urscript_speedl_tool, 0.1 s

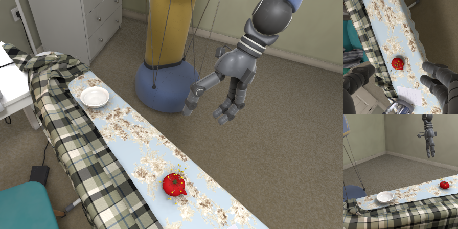R 165 412 387, -30 91 -28, 89 37 27, 94, tips 0 -64 177, 15 52 178, -15 52 178. Camera 625, 12 74 66, 99 -16 0

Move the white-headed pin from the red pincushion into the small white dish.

speedl(in_tool([-0.066, -0.004, 0.099, 0.50, -0.16, 0.18]), a=5)
rq_move(130)
set_thumb([0.000, 0.029, 0.000])
set_index([0.000, -0.038, 0.000])
set_middle([0.000, -0.038, 0.000])
